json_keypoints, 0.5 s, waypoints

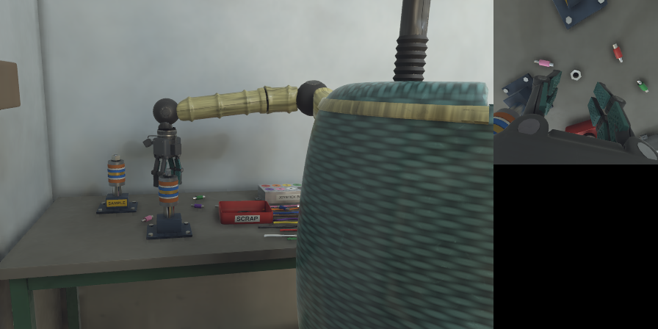R 821 -286 117, -1 0 -100, 1 -100 0, 60. Base. Camera -58 634 433, 52 -83 -20, -85 -53 3
{"arm": {"points": [821.8, -286.2, 236.7, 820.8, -245.8, 116.9, 821.3, -325.5, 116.6]}, "base": [0.0, 0.0, 0.000]}

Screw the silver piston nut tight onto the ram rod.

{"arm": {"points": [821.6, -286.2, 170.3, 821.5, -246.0, 50.4, 821.6, -325.7, 50.2]}}
